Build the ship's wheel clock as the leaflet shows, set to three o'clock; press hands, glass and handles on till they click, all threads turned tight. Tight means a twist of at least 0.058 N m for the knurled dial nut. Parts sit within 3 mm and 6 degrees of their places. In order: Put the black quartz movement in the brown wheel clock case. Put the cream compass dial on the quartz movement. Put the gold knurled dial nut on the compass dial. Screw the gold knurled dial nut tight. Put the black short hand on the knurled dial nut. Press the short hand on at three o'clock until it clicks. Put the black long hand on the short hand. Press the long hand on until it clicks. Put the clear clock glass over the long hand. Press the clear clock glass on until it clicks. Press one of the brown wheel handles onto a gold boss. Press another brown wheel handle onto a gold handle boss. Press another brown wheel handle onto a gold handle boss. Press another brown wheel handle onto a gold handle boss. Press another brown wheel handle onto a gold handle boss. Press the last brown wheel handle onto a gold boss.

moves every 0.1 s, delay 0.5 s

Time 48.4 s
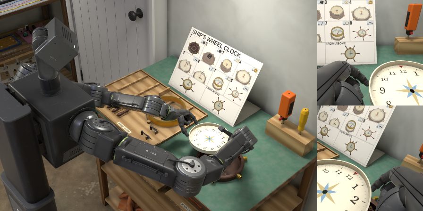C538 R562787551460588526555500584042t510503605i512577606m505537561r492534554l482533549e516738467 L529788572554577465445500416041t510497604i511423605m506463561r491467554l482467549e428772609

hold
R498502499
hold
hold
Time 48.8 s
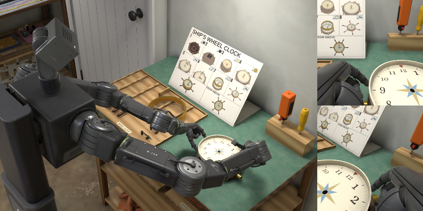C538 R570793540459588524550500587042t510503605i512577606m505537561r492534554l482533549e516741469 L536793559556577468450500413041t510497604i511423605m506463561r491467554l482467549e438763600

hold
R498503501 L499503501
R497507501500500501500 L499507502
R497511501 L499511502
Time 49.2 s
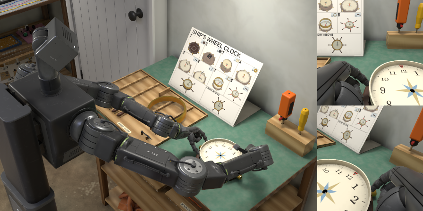C538 R571795539459588523549500587042t510502605i512577606m505537561r492534554l482533549e517742471 L537795558556577469451500413041t511497604i512423605m506463561r491467554l482467549e440762597

R497513501 L499513501
R498511501 L499510500
R498507501 L499507500
R498504501 L499504500
R497503501 L499503500
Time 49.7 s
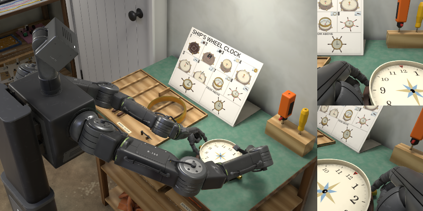C538 R571797539459588523549500587042t510503605i512577606m505537561r492534554l482533549e517743471 L537797558556577469451500413041t511497604i512423605m506463561r491467554l482467549e440762597

R497502500 L499502500
R498502500 L499502499
R498502500 L499502499
hold
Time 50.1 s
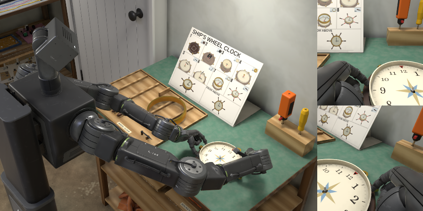C538 R572800539459588523549500587042t510503605i512577606m505537561r492534554l482533549e517744472 L537800558556577469451500413041t511497604i512423605m506463561r491467554l482467549e439763596

R498501501 L499501500
R498500501500499499500 L499501499499499500500
R497500501 L498501499
R497500500500500500500
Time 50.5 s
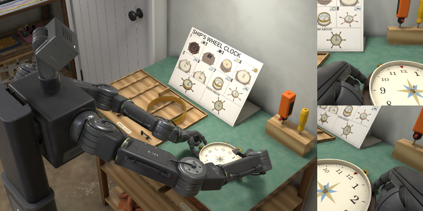C538 R571801539459588523549500587042t510503605i512577606m505537561r492534554l482533549e517745473 L537801558556577469451500413041t510497604i512423605m506463561r491467554l482467549e439764596

R497500499500501500500 L499500500500501500500
R497500499500502500500
R498500499 L500500501
R498500500 L500500501
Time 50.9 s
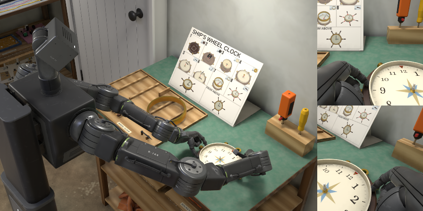C538 R572802539459588523549500587042t510503605i512577606m505537561r492534554l482533549e517745473 L537802558556577469451500413041t510497604i512423605m506463561r491467554l482467549e439764596

R498500501500499500500
L499500500
hold
L499500499
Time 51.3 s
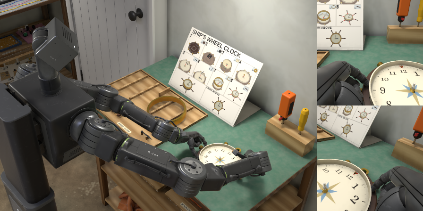C538 R571802539459588524550500587042t510503605i512577606m505537561r492534554l482533549e517745473 L537802558555577468451500413041t511497604i512423605m506463561r491467554l482467549e439764596

hold
hold
R498501500 L499501499
L499502499
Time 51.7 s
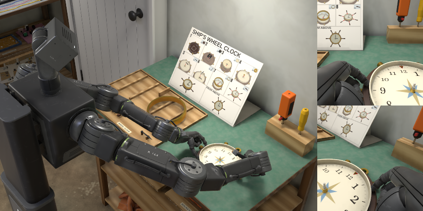C538 R571802539459588523550500587042t511503605i512577606m505537561r492534554l482533549e517746473 L537802558555577468450500413042t511498604i512424605m506463561r491467554l482467549e439764596

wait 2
R499501500 L498502501t501498500
R500501499t502500500i501500500 L497502501t501499500
R502501498t501499500i500501500m500500501r500500501l501500501 L495501503t501501500i501499500m500500501l500500501
R504499497t501498500 L493499504t500503500i500498500r500500501
R506489496t500497500l500500501 L492490505e499496510
R507477496t499497500i500501500m500500501 L491478505m500500501e500491513
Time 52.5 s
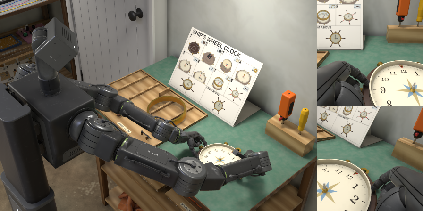C538 R571802539459588523549500587042t511502605i512577606m505537561r492534554l482533549e517746473 L537802558555577468450499413041t512497604i512423605m506463561r491467554l482467549e439765596

R507464496t499499500 L491464505e503484516
R505458495 L491457504e506475518
R503465497 L493466503e506477514
L495479502e505483509
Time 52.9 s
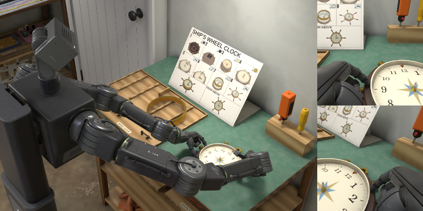C538 R572803538459588523549500587043t514502605i513578606m505537562r492533555l482533549e517746474 L536803559555577468450500413042t513498604i513423605m506463561r491467555l482467549e438765597

hold
hold
hold
L499499500
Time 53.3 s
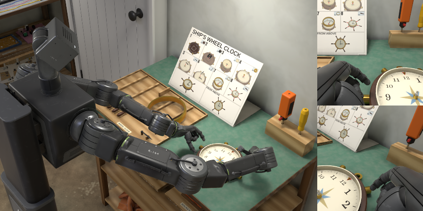C538 R575794537459588523549500587046t513500605i513579606m505537562r492534555l482533550e518743474 L534794560555577468451500413045t513500604i513421605m506463562r491467555l482467550e438761602

hold
hold
R498499500
R497499501
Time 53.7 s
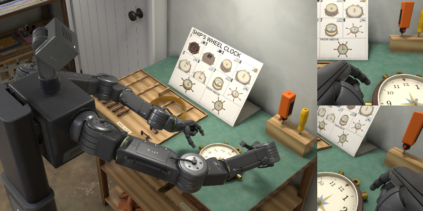C538 R576789537459588523549500587046t512500605i513579606m505537562r492534555l482533550e518741473 L533789561555577468450500413045t513500604i513421605m506463562r491467555l482467550e439757605

hold
hold
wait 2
B500498501
B499492502
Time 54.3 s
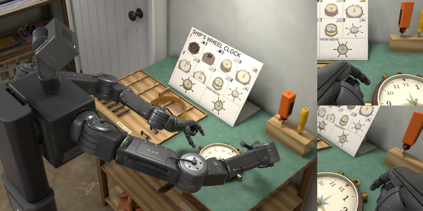C538 R576789537459588523549500587046t512500605i513579606m505537562r492534555l482533550e518741473 L533789561555577468450500413045t513500604i513421605m506463562r491467555l482467550e440757605

B497484505
B495475507
B493467510
B492459512
B491453514
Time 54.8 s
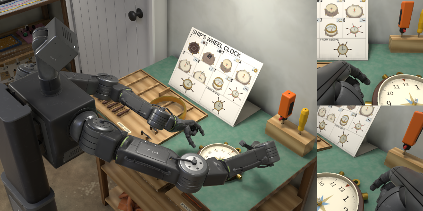C538 R576789537459588523549500587046t512500605i513579606m505537562r492534555l482533550e518741473 L533789561555577468451500413045t513500604i513421605m506463562r491467555l482467550e440757604

B490447515
B490443517
B490441518
B489440518
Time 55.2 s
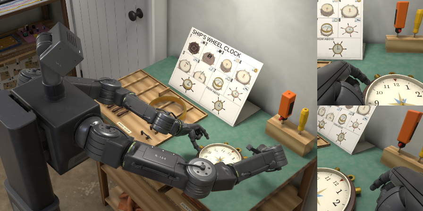C538 R581789531458588522547500588046t512500605i513579606m505537562r492534555l482533550e524741467 L538789554556577469453500412045t513500604i513421605m506463562r491467555l482467550e443757597

B489439518
B489440518
B490443517
B490447515
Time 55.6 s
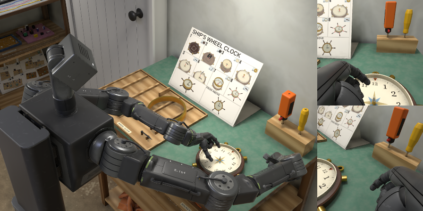C538 R593789521457588520543500590046t512500605i513579606m505537562r492534555l482533550e538741454 L549789541557577472457500410045t513500604i513421605m506463562r491467555l482467550e452757581

B491452514
B492458512
B494466510
B495474508
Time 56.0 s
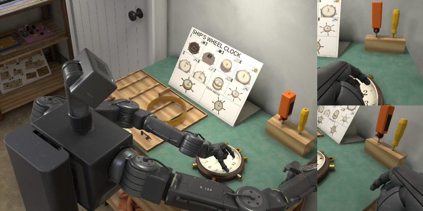C538 R605789511457588518539500592046t512500605i513579606m505537562r492534555l482533550e555741440 L560789529559577475461500408045t513500604i513421605m506463562r491467555l482467550e462757562

B496482506
B498491503
hold
hold
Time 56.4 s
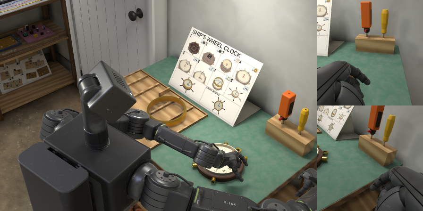C538 R618789501456588516535500594046t512500605i513579606m505537562r492534555l482533550e570741430 L572789518560577477465500406045t513500604i513421605m506463562r491467555l482467550e472757548

hold
hold
hold
hold
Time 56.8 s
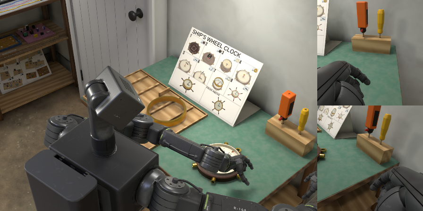C538 R621789498455588516534500594046t512500605i513579606m505537562r492534555l482533550e576741425 L575789515560577478466500406045t513500604i513421605m506463562r491467555l482467550e475757542

L498499500
hold
hold
hold
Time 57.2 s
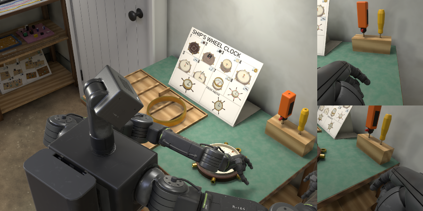C538 R621789499456588516534500594046t512500605i513579606m505537562r492534555l482533550e575741426 L575789515560577478466500406045t513500604i513421605m506463562r491467555l482467550e476757542

hold
Lt500502501i500498500
Lt500505500i500494499
Lt500508500i500491499
Lt500508499i500492499
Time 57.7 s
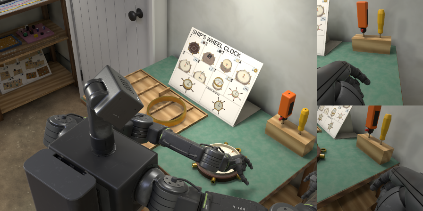C538 R621789499455588516534500594046t512500605i513579606m505537562r492534555l482533550e575741426 L575789515560577478466500406045t513500604i513421605m506463562r491467555l482467550e476757542

hold
hold
hold
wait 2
L493499505500499501500t500496501i500504501e499494506
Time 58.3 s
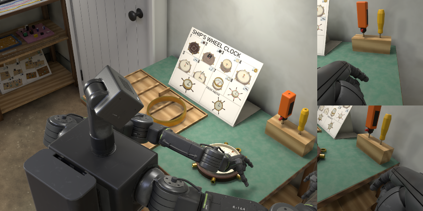C538 R621789499455588516534500594046t512500605i513579606m505537562r492534555l482533550e575741426 L575789515560577478466500406059t512509604i513412604m506463562r491467555l482467550e476757542

L486499511500498502500t500491500i500510498e495490514
L473499522499495503500t500488495i500515490e487490524
L461500532499493505500t500487489i500514487e478492532
L452500540499491506500t500489487i500510489e472485539
L446500544499490507500t501489491i501510496e471470543
L444500546499490508500t501489496i501510499e471458543
L443501547499489508500t501490499i501505500e470453540
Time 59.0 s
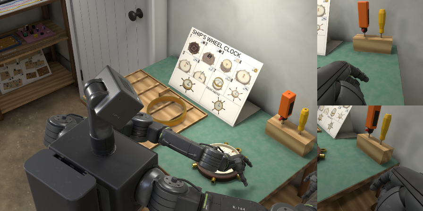C538 R621789499455588516534500594046t512500605i513579606m505537562r492534555l482533550e575741426 L574789516560577479467499406053t513506604i513417605m506463562r491467555l482467550e475756543

L443501548498489508500t500496500i500504500e468451536
L443500548498489508500i500502500e469447530
L443500548498489509500e468444526
L443500548499489509500t500499500e468443520
